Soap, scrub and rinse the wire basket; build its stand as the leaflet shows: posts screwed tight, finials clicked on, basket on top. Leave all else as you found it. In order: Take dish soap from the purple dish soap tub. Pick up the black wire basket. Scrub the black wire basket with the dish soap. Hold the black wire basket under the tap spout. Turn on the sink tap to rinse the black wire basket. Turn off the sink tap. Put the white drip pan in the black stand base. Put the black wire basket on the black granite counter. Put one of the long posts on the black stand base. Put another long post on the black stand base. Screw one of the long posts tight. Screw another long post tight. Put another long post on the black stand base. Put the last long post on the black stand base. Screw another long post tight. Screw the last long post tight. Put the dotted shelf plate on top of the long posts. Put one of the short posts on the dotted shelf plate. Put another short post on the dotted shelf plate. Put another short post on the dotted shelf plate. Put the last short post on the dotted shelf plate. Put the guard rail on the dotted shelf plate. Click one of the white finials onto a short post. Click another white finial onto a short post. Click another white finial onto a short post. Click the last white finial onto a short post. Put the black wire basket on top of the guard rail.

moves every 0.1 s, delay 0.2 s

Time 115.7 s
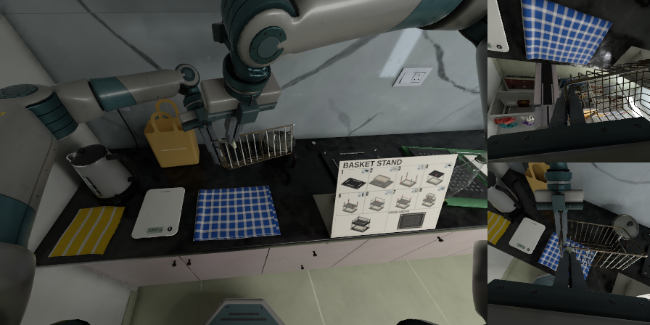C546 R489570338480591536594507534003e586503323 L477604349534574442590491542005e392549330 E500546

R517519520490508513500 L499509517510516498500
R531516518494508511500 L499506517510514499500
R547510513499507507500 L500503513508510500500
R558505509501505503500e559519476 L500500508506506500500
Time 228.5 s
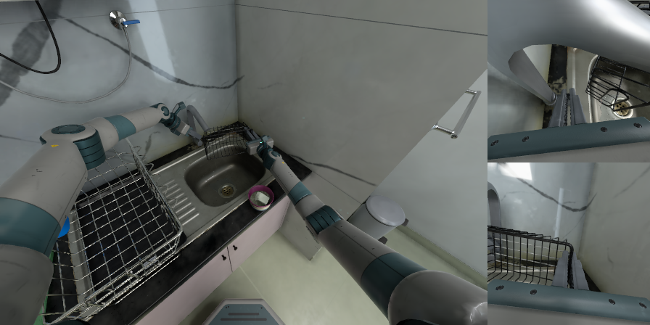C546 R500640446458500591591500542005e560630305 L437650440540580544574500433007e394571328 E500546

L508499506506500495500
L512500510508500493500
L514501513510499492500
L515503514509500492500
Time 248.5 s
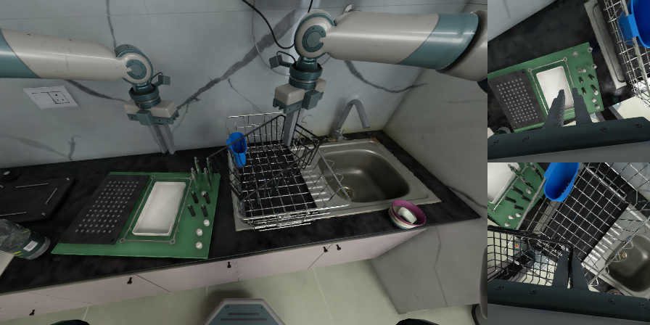C546 R530586352500600500582500558005e608520319 L433602360500600500599500483018e368515305 E500546

B495525529
hold
hold
hold
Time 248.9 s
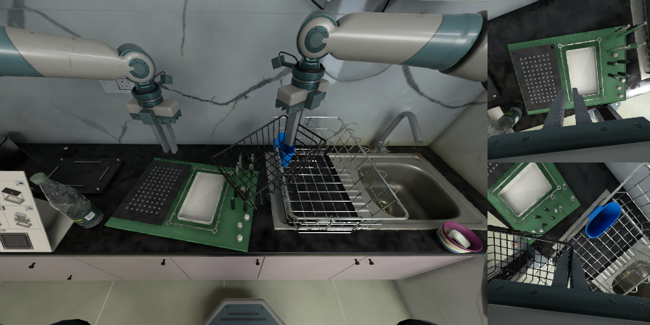C546 R534586353501600500582499557005e615521319 L437602361501600500598499483018e374514309 E500546

hold
hold
hold
hold
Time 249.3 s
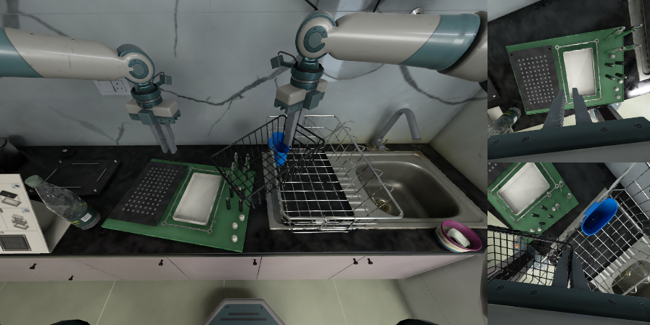C546 R532586353500600500582500557005e610521319 L434602360500600500598500483018e370514307 E500546

hold
hold
hold
hold
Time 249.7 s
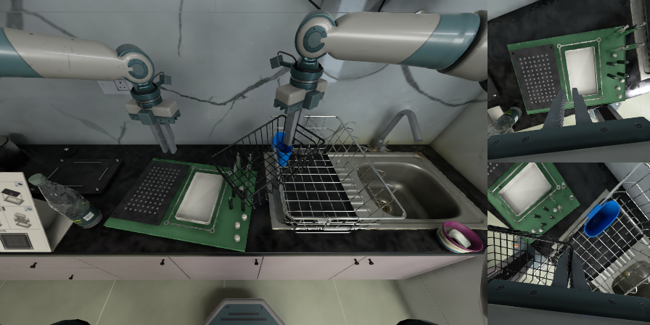C546 R532586353500600500582500557005e610521319 L435602360500600500598500483018e370514307 E500546

hold
L499513498
L500528498
R501499499 L501546498
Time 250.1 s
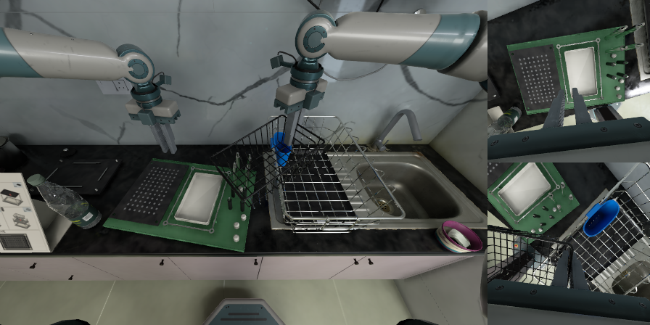C546 R532586353500600500582500557005e611521319 L435602360500600500598500483018e370515307 E500546

L501557499e504527515
L501563498e505530516
L500565497e507532517
L500565497e502542515
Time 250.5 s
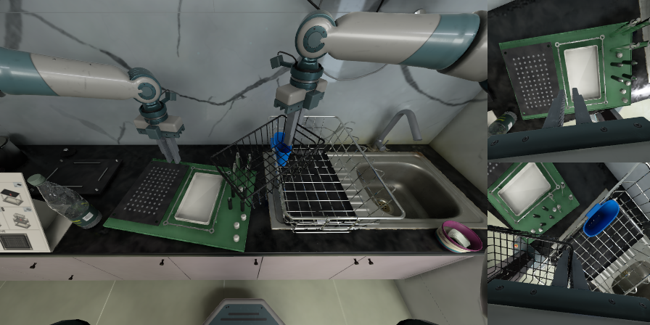C546 R532586353500600500582500557005e610521319 L434619360500600500599500483018e371522311 E500546

L500562497e500548513
L500554497e500542510
L500542498
L501525499
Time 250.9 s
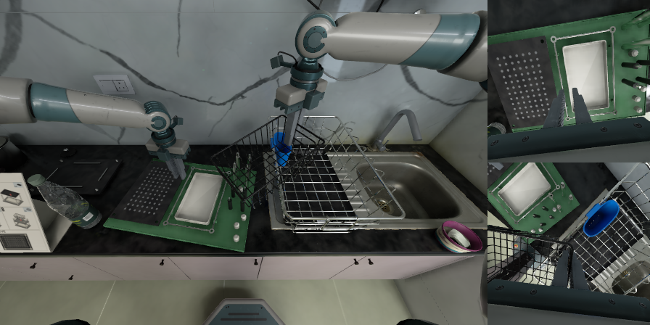C546 R532586353500600500582500557005e610521319 L434641360500600499598500483018e371536316 E500546

hold
hold
hold
hold
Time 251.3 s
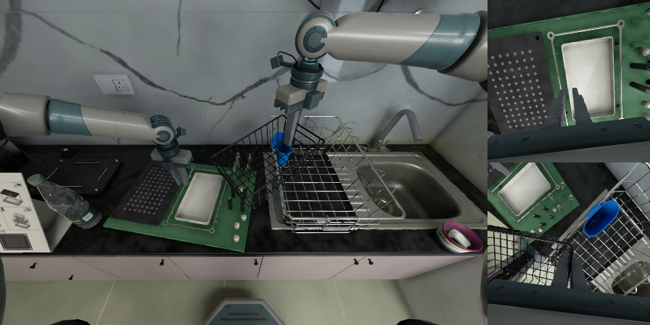C546 R532586353500600500582500557005e610521319 L434647360500600500598500483018e372540317 E500546

hold
L499513498500500500496
L499526498
L499539497
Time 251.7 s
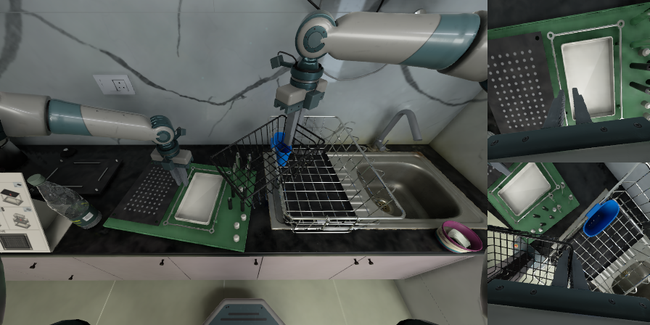C546 R532586353500600500582500557005e610521319 L434648360500600500598500483014e372541317 E500546

L499541498
L499538498e509523508
L500531498
L500519499
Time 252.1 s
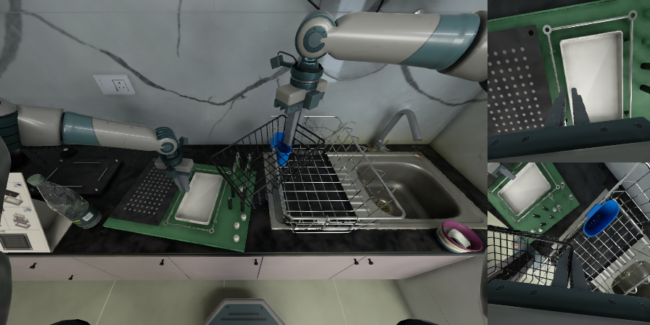C546 R532586353500600500582500557005e610521319 L434661359500600499598500483014e373548319 E500546

hold
hold
hold
hold
